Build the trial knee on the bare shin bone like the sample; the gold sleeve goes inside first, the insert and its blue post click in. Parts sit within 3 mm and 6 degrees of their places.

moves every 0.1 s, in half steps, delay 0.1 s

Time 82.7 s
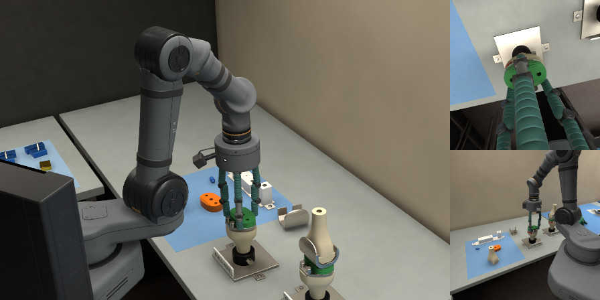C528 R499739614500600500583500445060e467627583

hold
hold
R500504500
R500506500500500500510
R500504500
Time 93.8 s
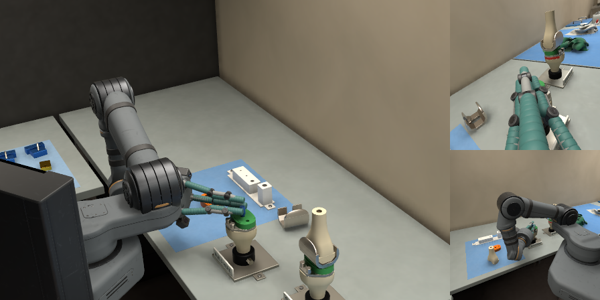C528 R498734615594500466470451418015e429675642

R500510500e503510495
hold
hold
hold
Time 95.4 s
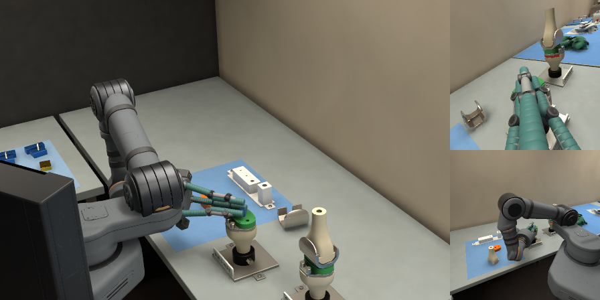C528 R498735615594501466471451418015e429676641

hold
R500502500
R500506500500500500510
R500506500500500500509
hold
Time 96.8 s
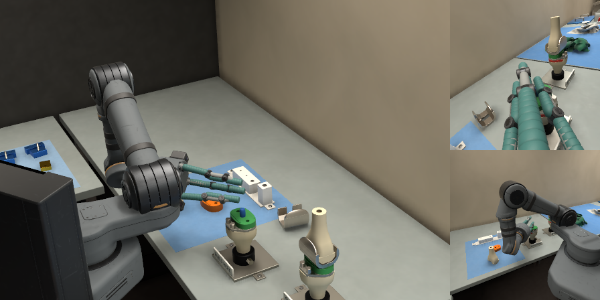C528 R498725621594507467475450417030e432662638

R554504542516488529500
R548512535519488531500
R543518532519486531500
R538522527521486530500
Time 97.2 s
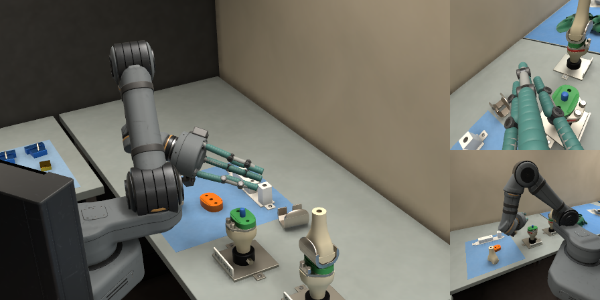C528 R508724629592528474489455411031e446647626

R532526526521486530500
R530528525521488530500
R529532523521488530500
R529536523523486530500
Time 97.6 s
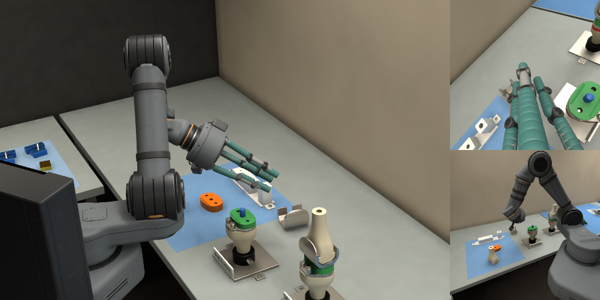C528 R517729636584554490508470405031e456639613

R527542521523486530500
R524550519523486530500
R524564519522486528500
R520572516519490525500
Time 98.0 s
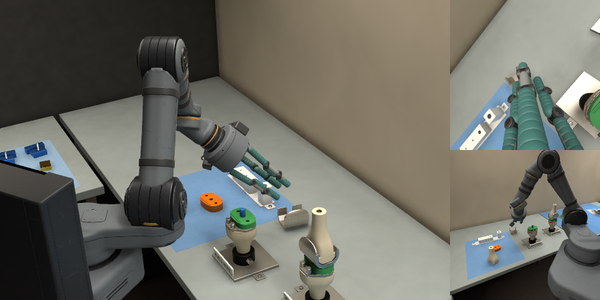C528 R523738641570571508522489403031e465638602

R512566510511494516500
R505552505506496509500
R500530502
hold
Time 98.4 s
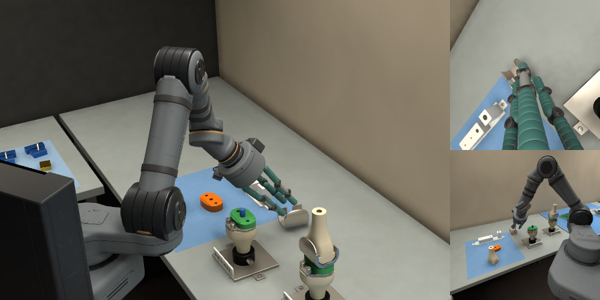C528 R526751643560578517527500404031e472644602

R500500500
hold
R504504501
R513516505
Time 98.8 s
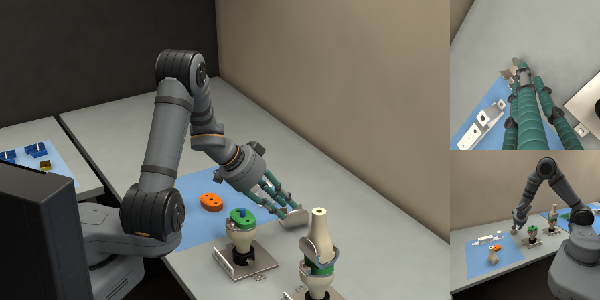C528 R526753644559578518528501404031e473645602

R522530510
R529538510
R528538508500498500500
R524532507
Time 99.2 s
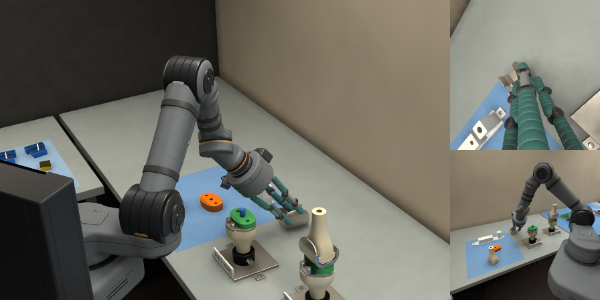C528 R531760646559579518528501404031e476650605

R520526506
R511514504
R504504501
hold
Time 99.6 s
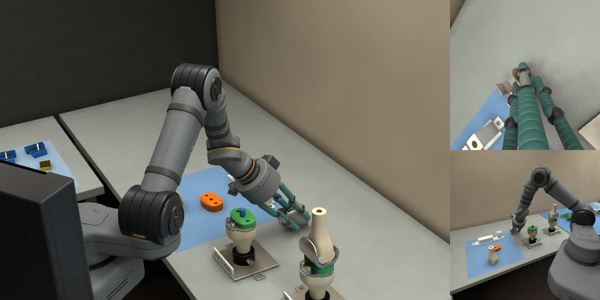C528 R534764647559579518528501404031e480655607

hold
hold
R500500500500500500477
hold
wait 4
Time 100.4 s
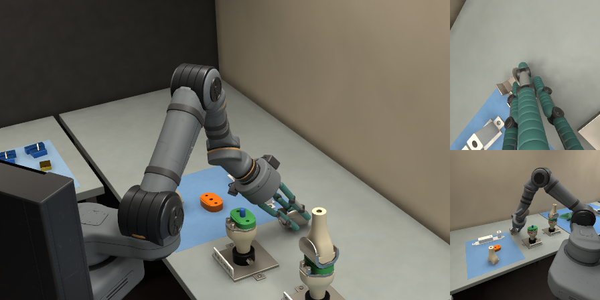C528 R534764647559578518529501404031e480655607

hold
hold
hold
hold
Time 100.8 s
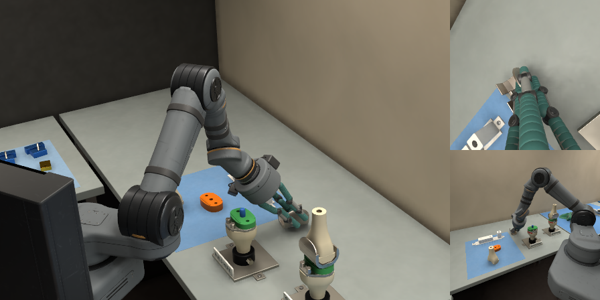C528 R534764647559578518529501404015e480655607

hold
hold
hold
hold
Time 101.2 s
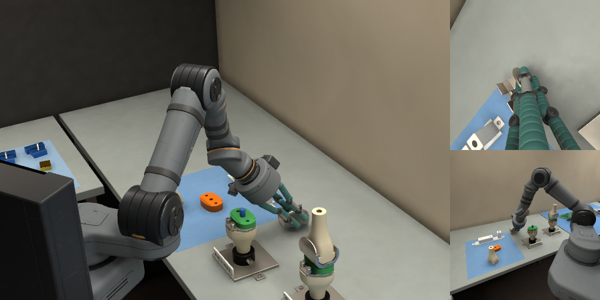C528 R534764647559578518529501404015e480655607

R500476500
R498448498500502502500
R491420494501510504500
R481408486501518506500
R471414477500528510500
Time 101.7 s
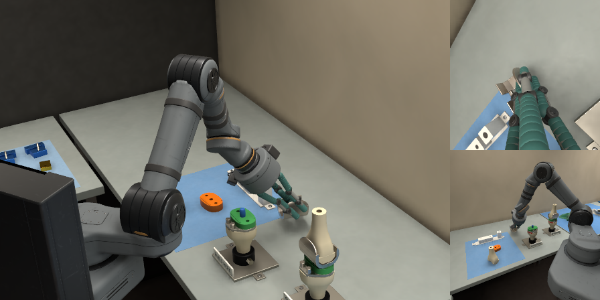C528 R534755646558579517526502403015e478647604

R465428470500534512500
R461444469500536510500
R461454467500538508500
R461462467498538509500
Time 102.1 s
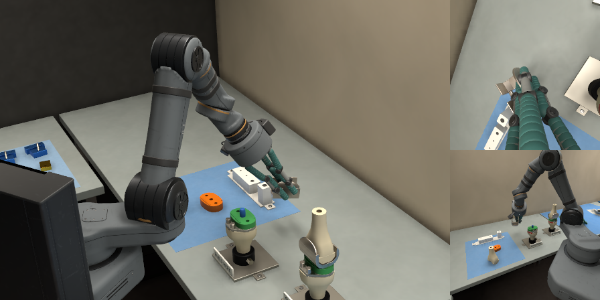C528 R528740641555583507507504400015e471634599

R461466469498538509500
R461470469497540507500
R461470469499540504500
R461474467498538502500
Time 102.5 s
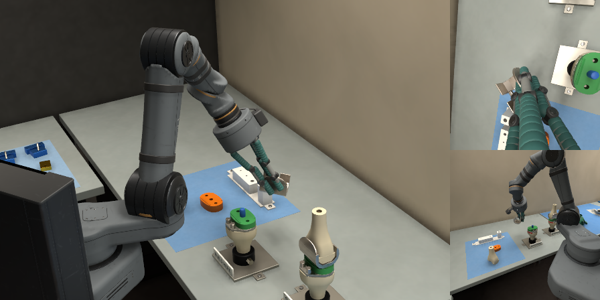C528 R518731633548587489475502403015e466631597

R461476467496538501500
R461478467494540499500
R463480469493540497500
R463482469493538495500
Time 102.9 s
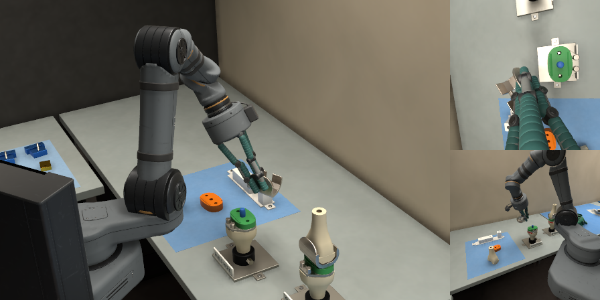C528 R511727627543587477452500412015e464630598

R461484467493538495500
R461484467493538493500
R463486469493536493500
R463490471492534491500
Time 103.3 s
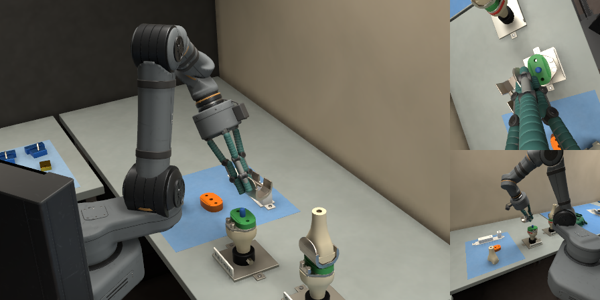C528 R502723619535584459427498432015e462630601

R466494472492532491500
R473498477492526491500
R480502484494518493500
R490502492497510496500
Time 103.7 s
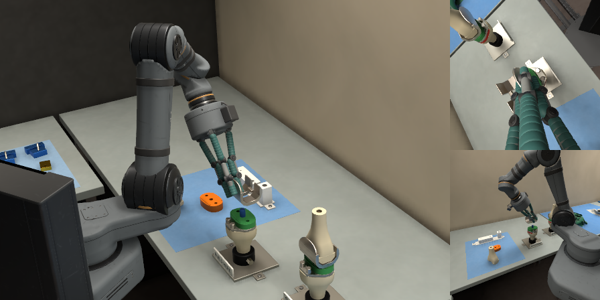C528 R495722613529580447413499451015e461631604

hold
hold
R502512498500498498500
R501526496499498496500
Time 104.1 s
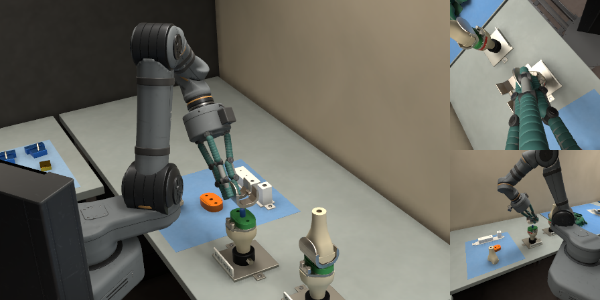C528 R494722612528579445411500455015e461631605

R499524496
R500516500
R500514500
R500518500
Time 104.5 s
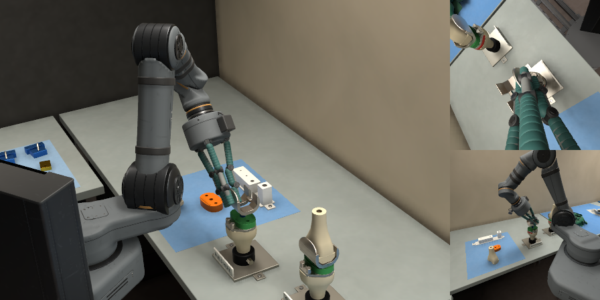C528 R494727611530578445411501454015e462632608

R498520500
R498520500
R500512500
R500504500
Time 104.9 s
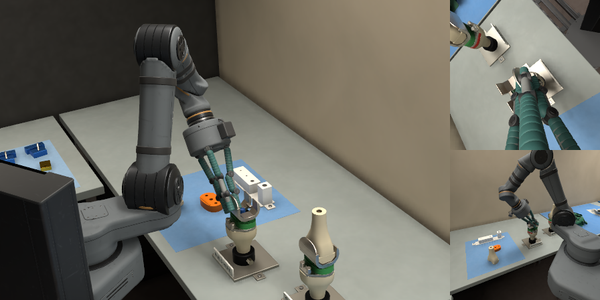C528 R494731611530578445411501454015e462633610

hold
hold
R500500500500500500511
hold
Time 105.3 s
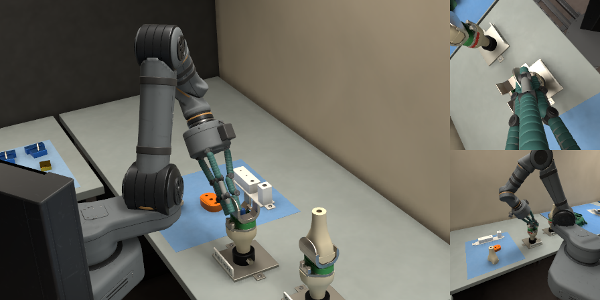C528 R494732611530578445411501454015e462634610

hold
hold
hold
hold
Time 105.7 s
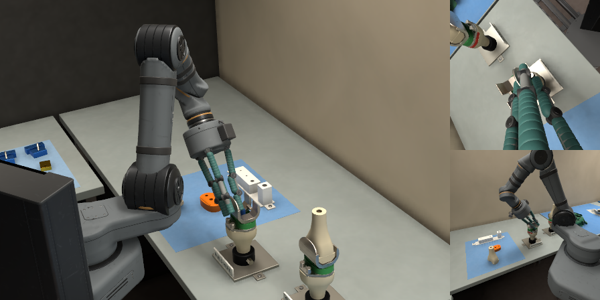C528 R494732611530578445411501454026e462634610

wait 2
R493482514
R486462530
R481452539
R478452541502500502530
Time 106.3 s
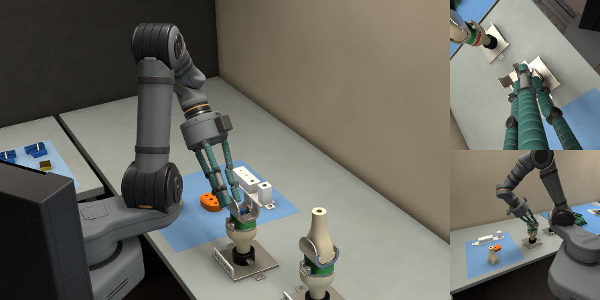C528 R492727615529578445411501454026e461633610

R472470551512502508500
R465490560522504516500
R464502565527504521500
R464508565529504523500
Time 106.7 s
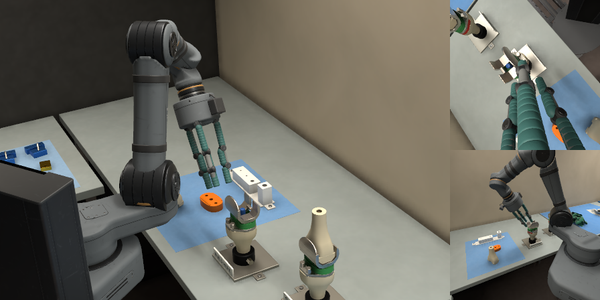C528 R485721627522586454410499456043e459631610

R462512563531504522500
R464514563533506522500
R464514563533506524500
R464514563532506524500
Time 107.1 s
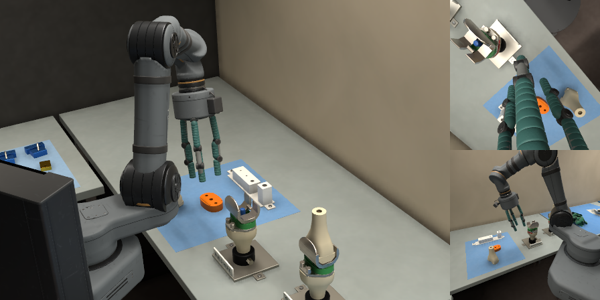C528 R477724640505596474410494458056e460631607

R464516563532504524500
R464516561532504524500
R464518561532506524500e522500487
R464518561532506524500
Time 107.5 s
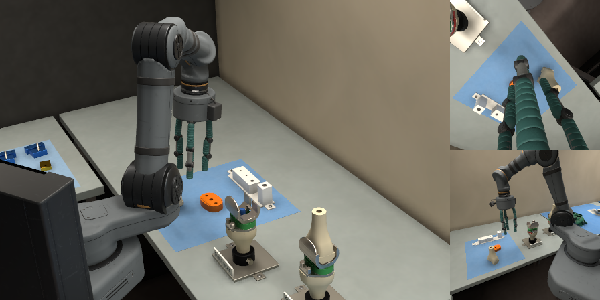C528 R469727652490599493410487458056e462631605

R464518561532504524500
R462520561532504524500
R463522559532506524500
R468524554529506523500
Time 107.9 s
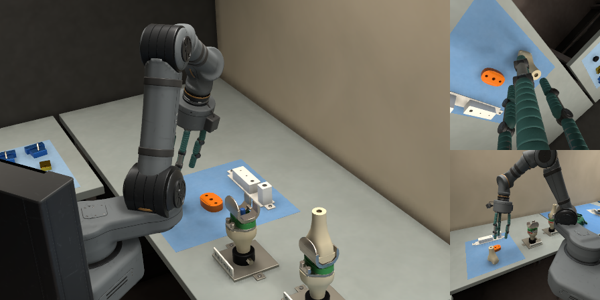C528 R461731665472595514411480458056e466632605

R476524542522504518500
R482524530515502513500
R489516517509502506500
R497506505
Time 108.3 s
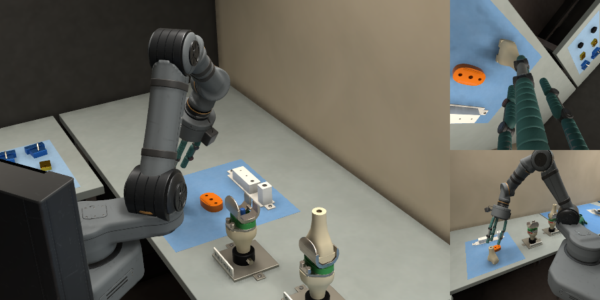C528 R455736675460587530413475457056e469636608

hold
hold
R489514506500502500500
R480528512500504500500
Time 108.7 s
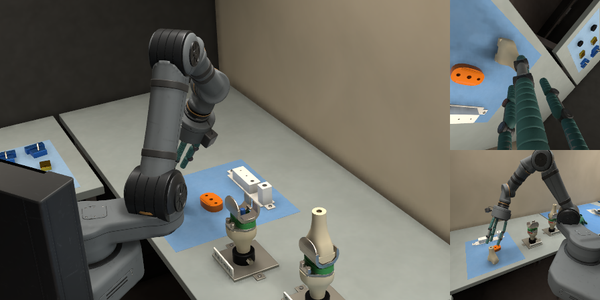C528 R455736675460586532413476457056e470636608

R479534515
R484534513500502500500
R488530511
R489526508
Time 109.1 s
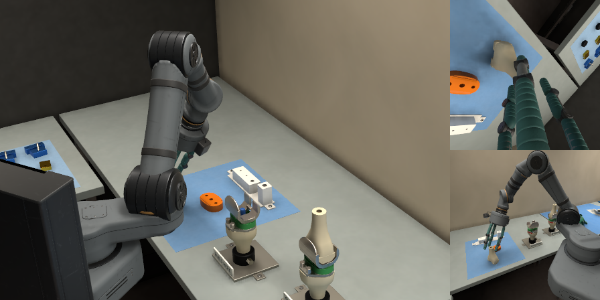C528 R451744678461586532412475459056e469638613

R493516506
hold
hold
R500498498500500500471
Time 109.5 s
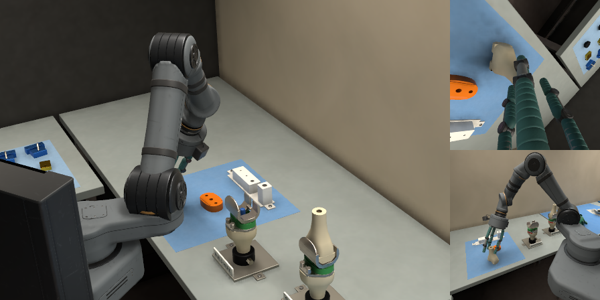C528 R449747679461586532412475459056e468640616

hold
hold
hold
hold
